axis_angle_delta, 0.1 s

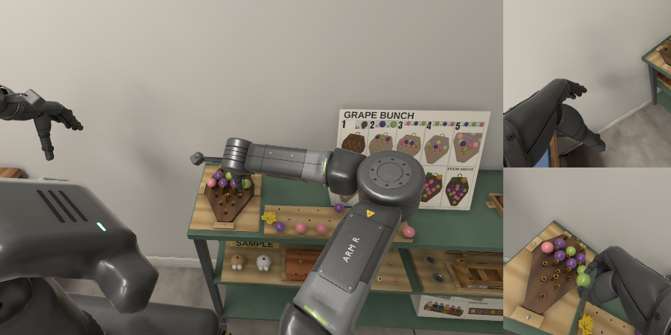R 528 -96 111, 0 0 -100, 100 5 0, 14, tips 15 27 124, 15 68 125, 7 44 67, -10 41 60, -21 40 54. L 466 332 290, 0 0 -100, -100 0 0, 96, tips 15 12 123, 21 -106 124, 4 -106 125, -13 -107 122, -28 -104 102. Base. Camera -26 -205 714, 71 10 -70, 11 -99 -2

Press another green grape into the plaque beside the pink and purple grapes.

right position: 1.0 5.8 -0.1; rotation: 0.73 -0.66 0.16 0.3; gripper: 0.0; thumb: 0.1 0.5 -0.1; index: 0.1 -0.4 -0.1; middle: 0.0 0.0 0.0; ring: 0.0 0.0 0.0; little: 0.0 0.0 0.0
left position: 0.0 0.0 0.0
base: 0.0 0.0 0.0
